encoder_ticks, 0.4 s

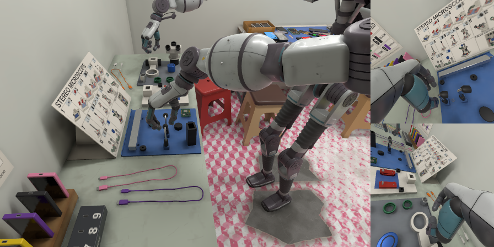R joints 46 73 -42 85 95 -49 -32, 661 -567 946, 0 0 -100, 86 51 0, 6, tips 24 39 133, 26 77 135, 9 54 92. L joints 97 34 -108 98 43 -61 82, 754 70 943, 0 3 -100, -100 0 0, 29, tips 21 -34 153, 34 -83 155, 9 -83 155. Torso joints 547. Base. Camera 882 694 1478, -24 -72 -65, -95 32 -1
2570,2878,1566,3020,3127,1491,1689,6,24,39,133,26,77,135,9,54,92,3156,2434,823,3166,2541,1349,2981,29,21,-34,153,34,-83,155,9,-83,155,547,0,0,2048

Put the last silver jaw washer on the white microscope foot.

2570,2878,1566,3021,3127,1491,1689,6,24,39,133,26,77,135,9,54,93,3151,2436,822,3162,2538,1361,2971,29,21,-33,153,34,-83,155,9,-83,154,547,0,0,2048
